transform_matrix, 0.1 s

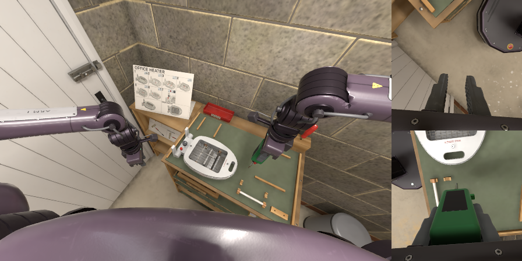R 372 -215 291, 0 0 -100, 90 -43 1, 42. L 357 267 161, -1 0 -100, -94 -35 1, 24. Base. Head 5 54. Camera 129 7 739, 58 5 -81, 9 -100 0
right matrix: 0.427 0.904 0.005 0.372 0.904 -0.427 -0.002 -0.215 0.000 0.005 -1.000 0.291; gripper: 0.042
left matrix: 0.345 -0.938 -0.006 0.357 -0.939 -0.345 -0.001 0.267 -0.001 0.006 -1.000 0.161; gripper: 0.024
base: 0.000 0.000 0.000
head: 0.086 0.942

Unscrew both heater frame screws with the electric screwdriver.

right matrix: 0.427 0.904 0.006 0.372 0.904 -0.427 -0.001 -0.215 0.001 0.006 -1.000 0.292; gripper: 0.031
left matrix: 0.345 -0.939 -0.005 0.357 -0.939 -0.345 -0.002 0.267 0.000 0.006 -1.000 0.161
base: 0.000 0.000 -0.109
